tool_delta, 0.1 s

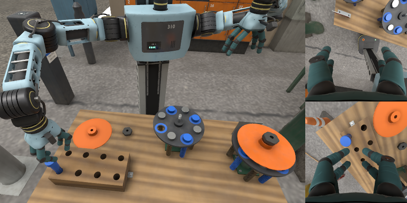R -308 489 268, 1 100 0, 54 -1 84, 28, tips 18 -22 131, 19 22 131, -19 22 131, -19 -22 131. L 360 279 597, 0 100 0, -98 0 -19, 112, tips 19 66 131, 19 -66 131, -19 -66 131, -19 66 131. Base. Camera 1441, 1 69 72, 100 -2 0

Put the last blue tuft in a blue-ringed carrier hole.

R528471530501500504501t500500500i500501500m500500500r500500500 L500500500 B500500500
